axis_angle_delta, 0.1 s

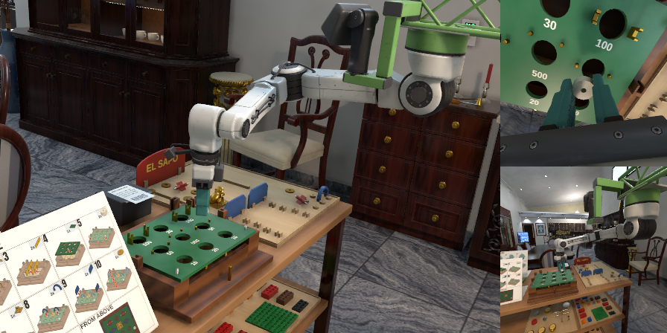R 729 359 142, 0 -1 -100, 51 -86 0, 26. Base. Camera -3 1368 720, 48 -80 -35, -84 -54 8

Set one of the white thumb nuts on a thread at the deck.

position: -2.2 4.9 -0.1; rotation: 0.12 -0.06 0.99 3.5; gripper: 1.3
